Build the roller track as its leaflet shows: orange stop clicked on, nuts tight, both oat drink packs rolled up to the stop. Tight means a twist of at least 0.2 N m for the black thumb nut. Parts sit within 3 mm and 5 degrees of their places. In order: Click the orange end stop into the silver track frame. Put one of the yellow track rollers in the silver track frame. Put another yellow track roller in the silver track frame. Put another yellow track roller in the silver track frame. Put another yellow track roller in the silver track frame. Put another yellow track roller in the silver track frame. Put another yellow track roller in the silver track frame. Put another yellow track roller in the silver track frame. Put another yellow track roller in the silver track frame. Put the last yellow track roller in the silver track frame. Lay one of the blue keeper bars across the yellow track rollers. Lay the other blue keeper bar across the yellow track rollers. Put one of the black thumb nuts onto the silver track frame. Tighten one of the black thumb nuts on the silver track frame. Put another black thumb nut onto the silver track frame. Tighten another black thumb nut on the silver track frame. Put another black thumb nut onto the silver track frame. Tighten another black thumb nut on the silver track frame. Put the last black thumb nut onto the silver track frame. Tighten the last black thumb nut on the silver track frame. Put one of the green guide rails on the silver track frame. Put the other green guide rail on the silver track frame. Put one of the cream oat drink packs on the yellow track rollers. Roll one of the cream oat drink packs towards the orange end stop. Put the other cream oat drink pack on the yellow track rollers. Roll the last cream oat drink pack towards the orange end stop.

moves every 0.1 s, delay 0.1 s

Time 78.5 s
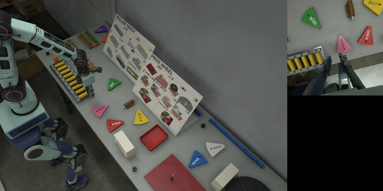C554 R424770449500600500561500420030e361639432

B504472500
B505471500
B505469500
B505468500
B505468500
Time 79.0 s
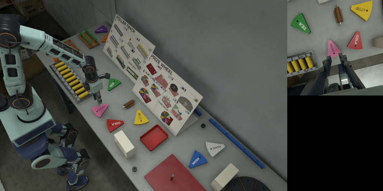C554 R436770438500600500561500420030e373639421

B505467500
B505466500
B505464500
B505464500
B506463500
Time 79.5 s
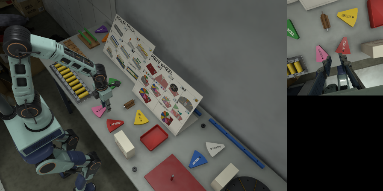C554 R450770424500600500561500420030e387639408

B506462500
B506462499
B506462499
B506461500
B506460501
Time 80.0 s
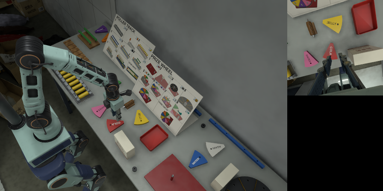C554 R465770410500600500561500420030e402639393

B506460500
B506459500
B506460500
B507459500
B507459500
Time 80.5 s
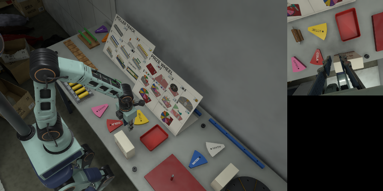C554 R481770395500600500561500420030e418639378

B506458500
B506458500
B506459500
B507458500
B506460500
